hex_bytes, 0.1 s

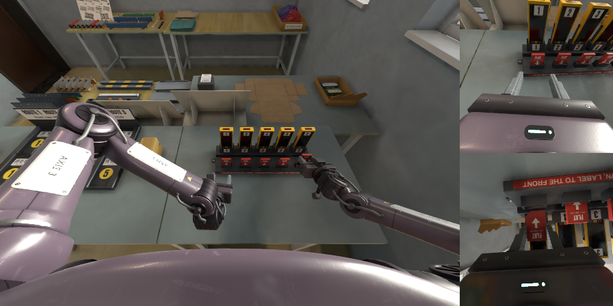R 335 601 400, 0 50 86, -100 0 0, 41. L -36 581 301, 12 51 85, 99 0 -14, 55. Base. Head 0 54. Camera 1550, 0 81 58, 100 0 0

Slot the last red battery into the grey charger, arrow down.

82080180C7FF7F4801B7F80080080080080080080B800800800800800
